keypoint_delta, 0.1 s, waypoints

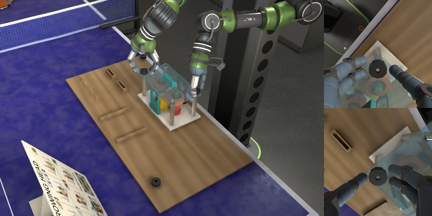R -52 756 1075, 1 100 1, 100 -1 -2, 34, tips 0 -26 146, 12 25 146, -12 25 147. L 139 756 960, 1 100 1, -34 1 -94, 36, tips 0 27 146, 12 -26 147, -12 -25 147. Base. Camera 901, 1 66 75, 100 -2 0

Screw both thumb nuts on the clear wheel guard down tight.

R499499501505501464493501532t500500500i500500500m500500500 L500500500533499501465500494t500500500i500501500m500499500 B500500500
